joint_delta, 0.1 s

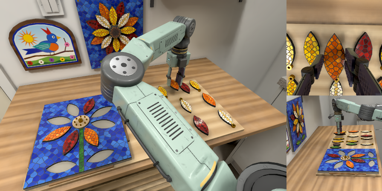R joints -30 109 88 86 71 93 -57, 765 -144 69, 0 0 -100, 1 -100 0, 41. Torso joints 579. Base. Camera 243 180 485, 72 -24 -65, -31 -95 1

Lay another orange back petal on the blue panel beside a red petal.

R448510469507491527510494 B500500500
